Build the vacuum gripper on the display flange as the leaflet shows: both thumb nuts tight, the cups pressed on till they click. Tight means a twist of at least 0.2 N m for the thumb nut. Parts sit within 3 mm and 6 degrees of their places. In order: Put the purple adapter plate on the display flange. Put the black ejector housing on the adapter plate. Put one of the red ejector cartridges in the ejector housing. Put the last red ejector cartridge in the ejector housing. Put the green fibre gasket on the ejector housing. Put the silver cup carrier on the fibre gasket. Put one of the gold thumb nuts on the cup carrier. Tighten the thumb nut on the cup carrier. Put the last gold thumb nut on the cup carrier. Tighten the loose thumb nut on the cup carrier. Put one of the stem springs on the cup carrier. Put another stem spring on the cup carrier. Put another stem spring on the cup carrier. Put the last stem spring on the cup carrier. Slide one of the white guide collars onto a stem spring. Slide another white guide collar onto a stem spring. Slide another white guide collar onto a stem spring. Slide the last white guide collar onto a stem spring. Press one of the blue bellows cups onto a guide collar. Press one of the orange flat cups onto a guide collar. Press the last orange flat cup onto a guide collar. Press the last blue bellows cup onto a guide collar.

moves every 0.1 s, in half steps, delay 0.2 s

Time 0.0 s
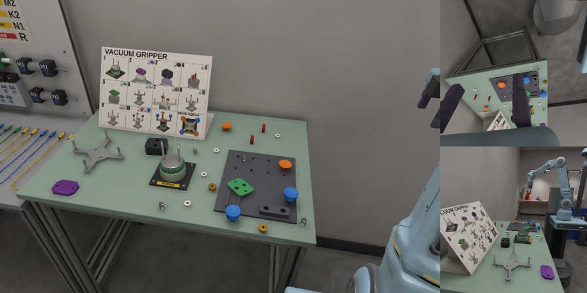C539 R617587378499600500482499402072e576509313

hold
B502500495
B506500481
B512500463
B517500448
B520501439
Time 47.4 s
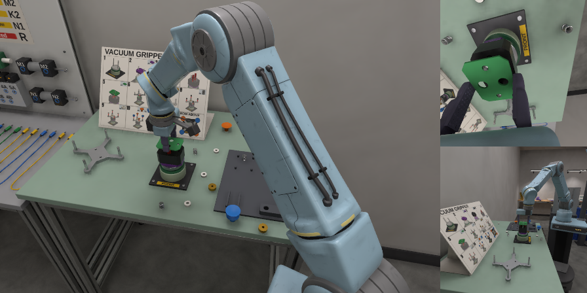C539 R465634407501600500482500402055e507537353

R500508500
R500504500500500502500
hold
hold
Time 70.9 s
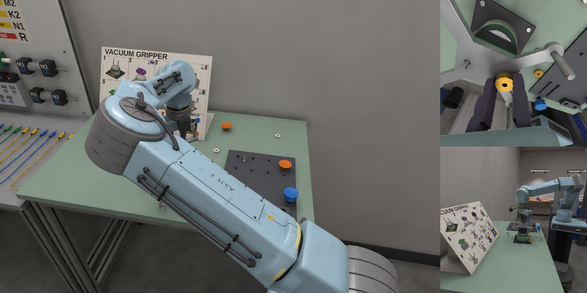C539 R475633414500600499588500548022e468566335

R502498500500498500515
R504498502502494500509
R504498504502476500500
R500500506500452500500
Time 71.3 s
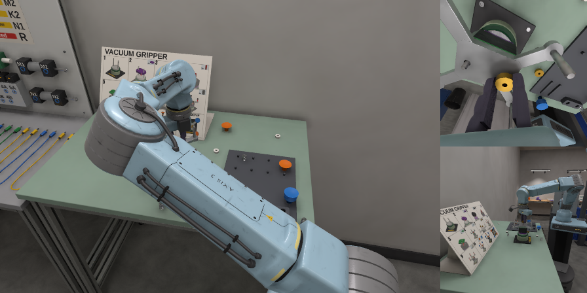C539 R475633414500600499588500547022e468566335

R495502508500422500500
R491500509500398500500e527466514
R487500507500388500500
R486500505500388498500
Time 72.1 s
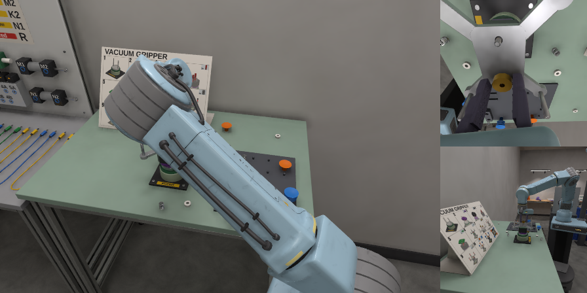C539 R472633416499600501488499599031e479553340

R491498489502388500500
R493500489502390500500e529474508
R495500486500390498500
R497500486500390498500
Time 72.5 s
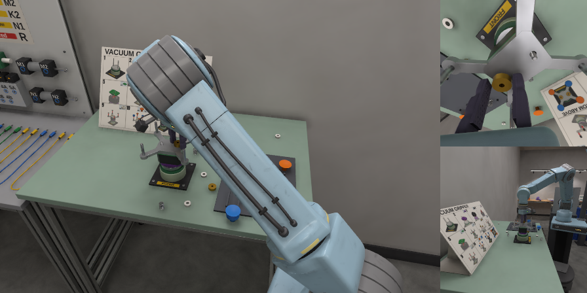C539 R469633415498600500417499556031e487546343

R501500486500390500500
R505500486500390500500
R507500487500390500500
R511500489500388500500
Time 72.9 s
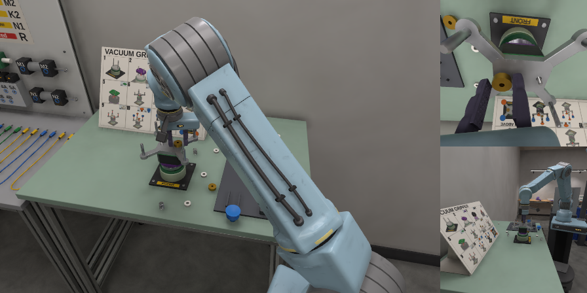C539 R469633412498600499403498476031e494541346

R511500491502388500500
R511500493502388500500
R514500497500390500500
R516500501500390500500
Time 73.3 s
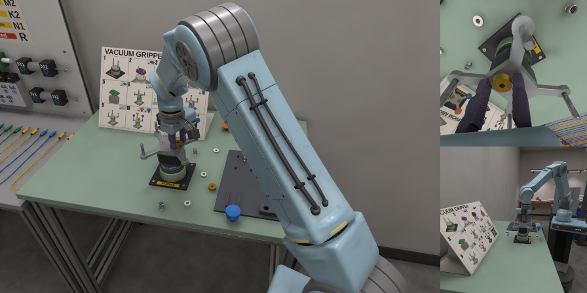C539 R470633410499600498444498417031e503537350

R516500503500388500500
R514500505500386500500e532498518
R513502509500388500500e530500520
R509502509500392500500
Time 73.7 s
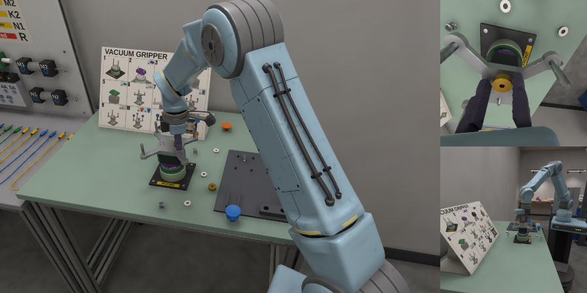C539 R473633409500600498524498403031e511535354

R507500509500412500500
R505500508500438500481
R498500506500466500500
R494500504
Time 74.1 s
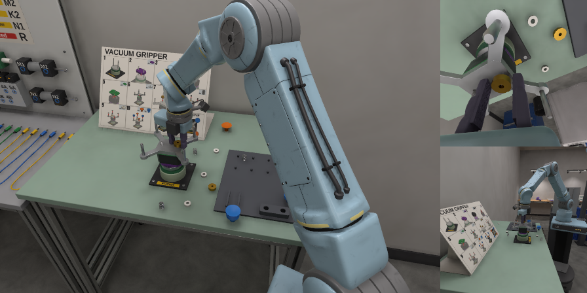C539 R476633411500600499587499452031e517535359

hold
hold
hold
hold
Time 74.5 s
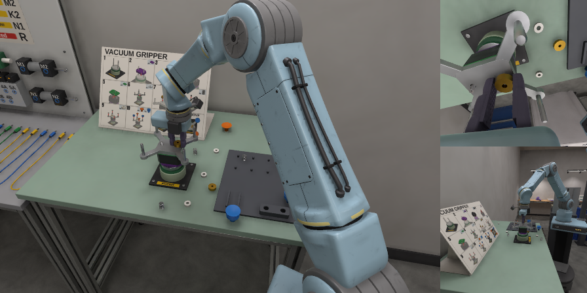C539 R475633412500600499596499472022e518536360

R502500496500524500500
R500500494500552500500
R497500492500582500500
R495500490500602500500
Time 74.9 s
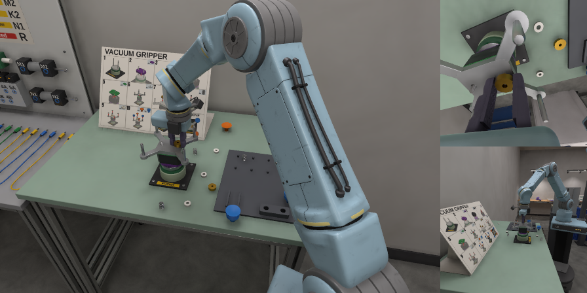C539 R475633412500600499594499466022e518536360

R493500493500612500500
R491498493500614500500
R490498495500614500500
R488498499500614500500
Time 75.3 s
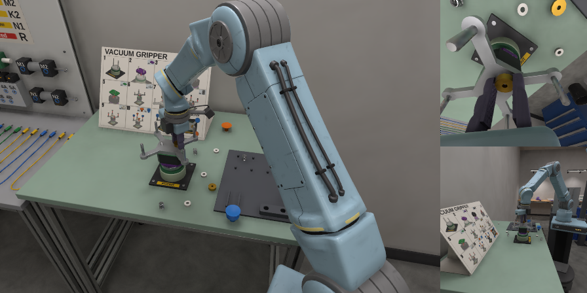C539 R474633411500600499559499419022e512535356

R488498501500614500500
R490498503500610502500e458512477
R490498505500612502500
R491498509498614500500
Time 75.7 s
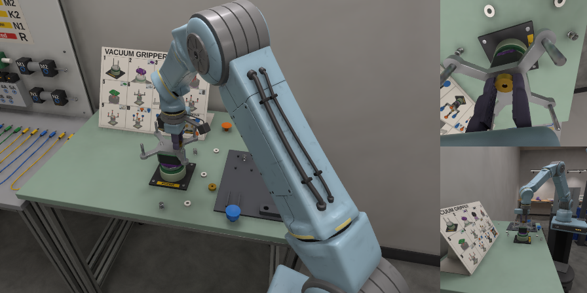C539 R472633410500600498477498403022e505536351

R493498511498614500500
R495498510500610502500
R497498512500612502500
R499498512500612500500
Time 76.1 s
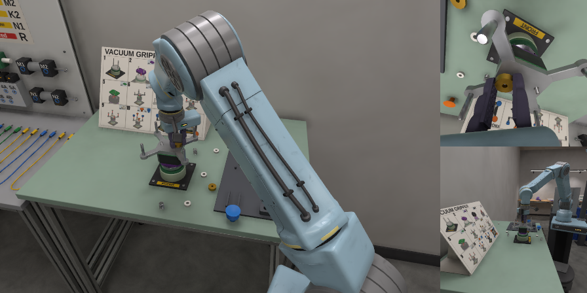C539 R470633412499600499408498462022e496540347

R503498512500612500500
R505498512500612502500
R507498509500610502500e461530485
R509496507500610502500e461534483
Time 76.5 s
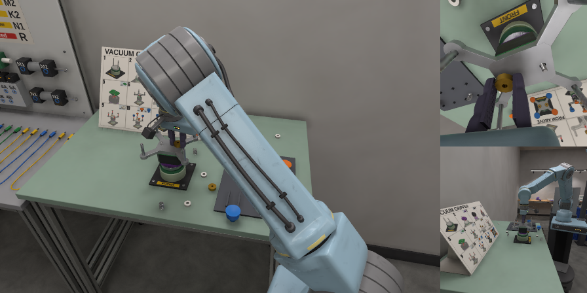C539 R470633414499600500410499544022e488545343

R510496505500612500500
R510496503500610500500
R512496501500612500500
R512496497500612500500
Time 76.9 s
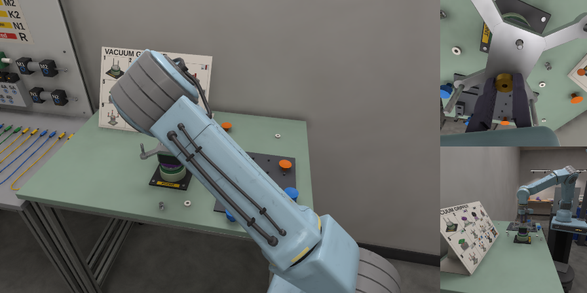C539 R472634416499600500473499596022e479552340

R512496495500612500500
R509496493500608500500
R505496494500586500500
R504496494500564500500
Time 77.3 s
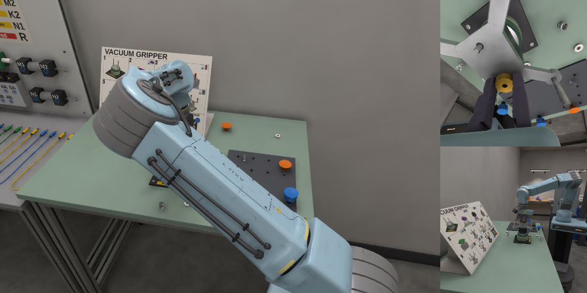C539 R474634415500600500555500584022e472560337

R502496496500534502500
hold
R500496498500502500500
R500496498500500500500
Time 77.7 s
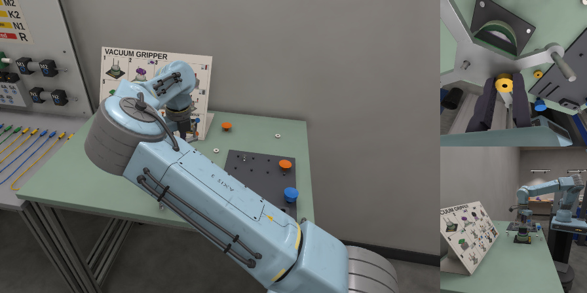C539 R475634414501600500588500548022e468566335

hold
R500496498500498500514
R504496500500498500509
R506496502500496500500
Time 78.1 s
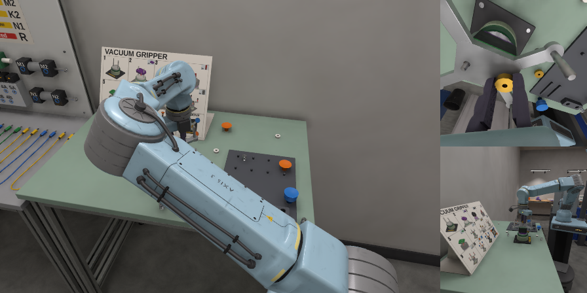C539 R475634414500600500588500547022e468566335

R502500504500476500500e504496506
R498502506500452500500
R495502506500422500500
R491500509500398500500
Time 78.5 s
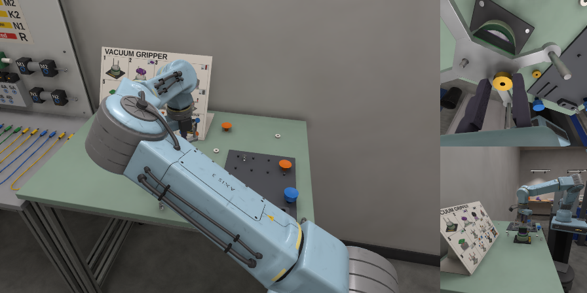C539 R476633415500600500584500554031e469565335

R487500507500390500500
R486500505500390498500
R486500501502388498500
R486500499500388500500
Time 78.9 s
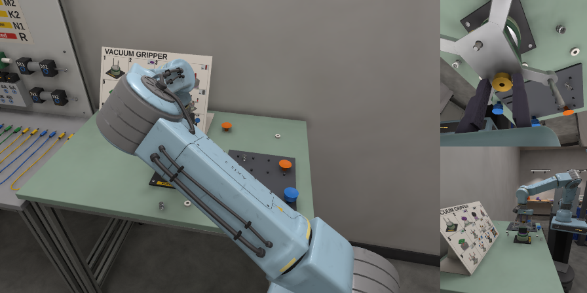C539 R474633416499600500530500595031e475557338

R488498495500388500500e531470514
R489498493500390500500e529472510
R489500489500390500500
R493500489500390500500
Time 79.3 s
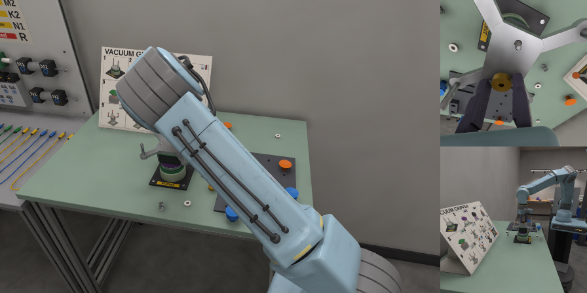C539 R471633416499600500448499585031e482550342

R495500486500388500500
R497500484502388500500
R501500486502390500500
R503500488500392498500
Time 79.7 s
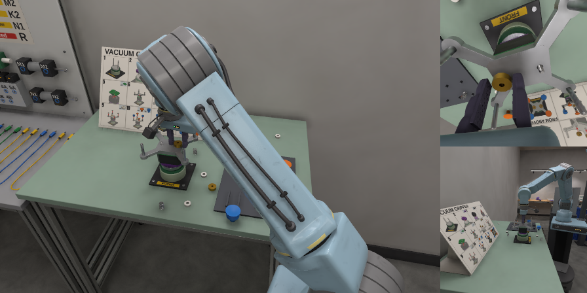C539 R469633414498600499404498528031e490544345

R507500487500392498500
R509500487500388500500
R513500491500386500500
R514500495500386500500
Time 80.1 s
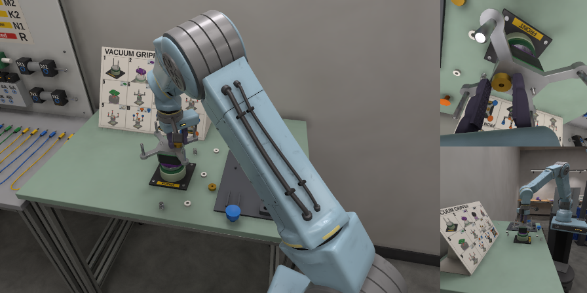C539 R469633411499600499420498439031e498539348

R514500497500390500500e533488515
R516500499502390500500
R514500501502388500500
R514500505500390500500
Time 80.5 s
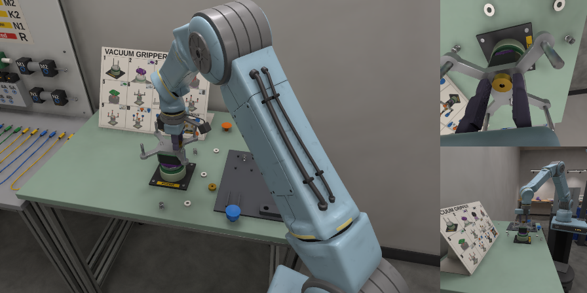C539 R472633409499600498483498401031e507536352

R513500509500388500500
R509502511500392500500
R507502509500412500500
R505500508500436500481
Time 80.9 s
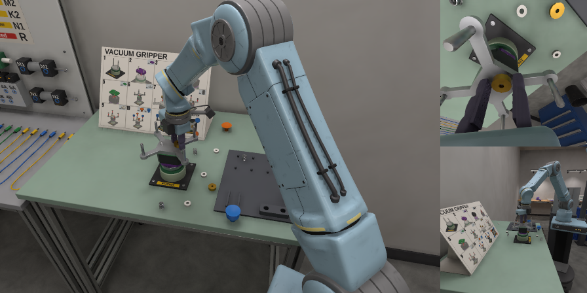C539 R475633410500600499570499429031e515535357

R498498504500466500500
R494500502500490500500
hold
hold
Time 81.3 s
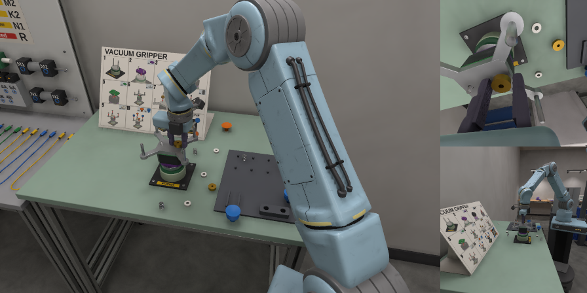C539 R476633412500600499596500471026e519536360

hold
hold
R502500498498524500500
R500500494498552500500
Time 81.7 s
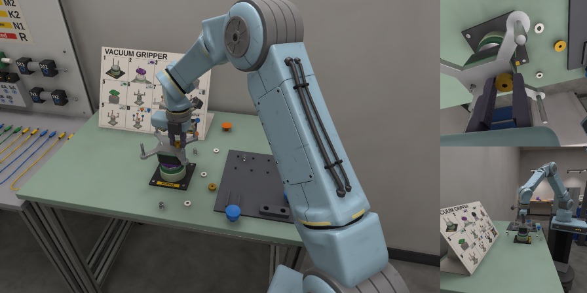C539 R475633412500600500596500472022e519536360

R497500492500582500500
R495500490500602500500
R493500493498610500500
R492500495498614500500e460502473
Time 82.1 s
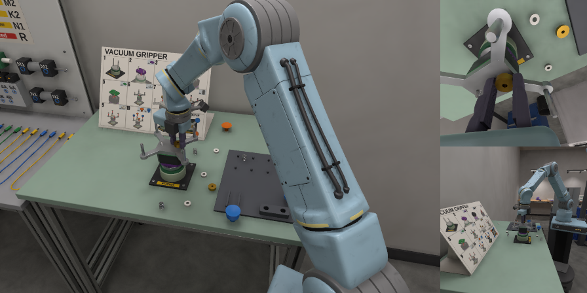C539 R475633411500600499586499448022e516536358

R490500495500614500500
R490500499500612500500
R488500501498614500500
R488500503498614500500
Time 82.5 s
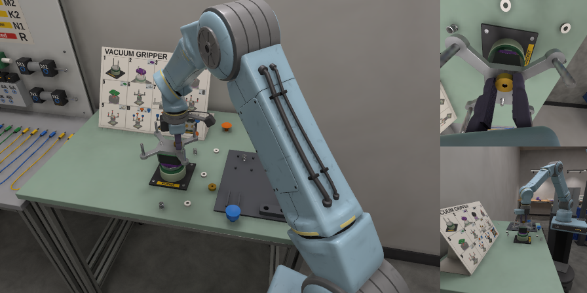C539 R473633410499600498520499402022e508536353

R491500507498612500500
R491498509498610500500
R493498511498612500500
R495498510498612500500
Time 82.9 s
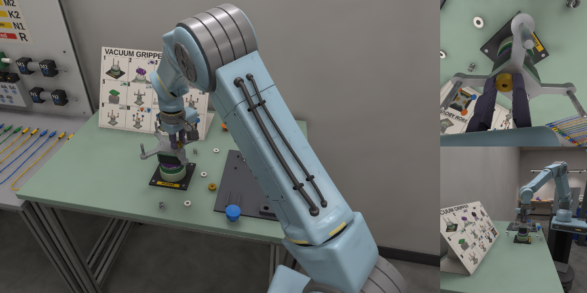C539 R471633411499600499431498427022e500538349

R497498512500612500500e458524481
R501498512500612502500e458526481
R503498512500610502500
R505498512500612500500
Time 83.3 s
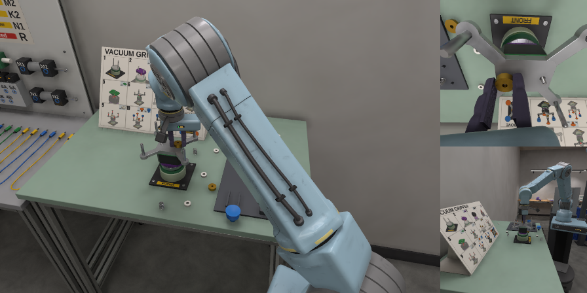C539 R470633413499600499400499503022e492542345

R507498509500614500500
R509498507500612502500
R510498505500612502500
R510498503500612500500
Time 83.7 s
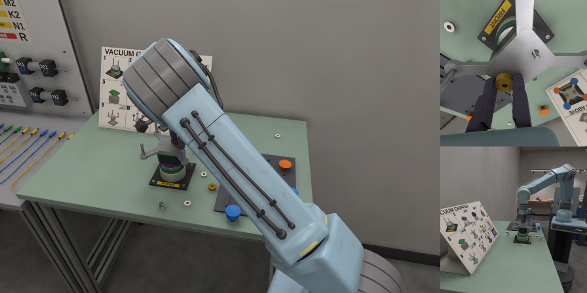C539 R471634415499600500436499577022e484548341

R512498501500610500500
R512498497500610500500e462540483
R512498495500614500500e462544483
R509498493500606500500e467542485
